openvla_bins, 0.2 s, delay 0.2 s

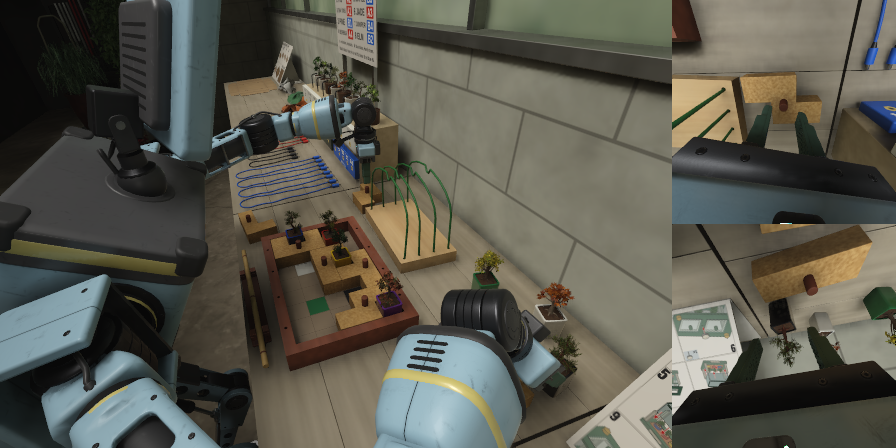R 307 207 534, 66 46 60, -36 -50 78, 64. L 97 -152 1117, 8 83 56, -5 -55 83, 34. Base. Camera 601, -8 -83 -56

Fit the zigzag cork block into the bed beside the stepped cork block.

128 128 128 128 128 128 148 129 136 134 130 126 127 78 128 128 128
